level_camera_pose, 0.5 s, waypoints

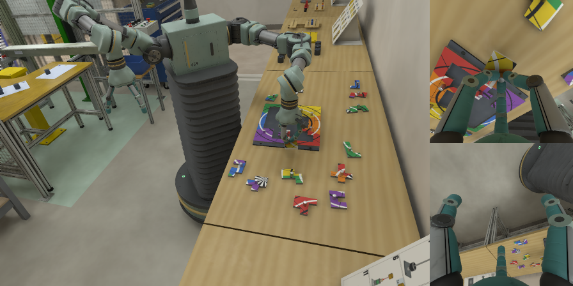R -377 497 961, 0 100 0, 94 0 35, 142, tips 0 -82 147, 71 41 147, -71 41 147. L 209 689 911, 0 100 0, -58 0 -81, 7, tips 0 12 146, 10 -6 146, -10 -6 146. Base. Camera 1578, -7 60 80, 99 11 0
R406624490500600500594500535142t500500500i500500500m500500500 L552672478500600500442500419007t500500500i500500500m500500500 B500500500

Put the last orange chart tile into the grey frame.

L563671495500600500541500409000t500490496i487507492m512507493
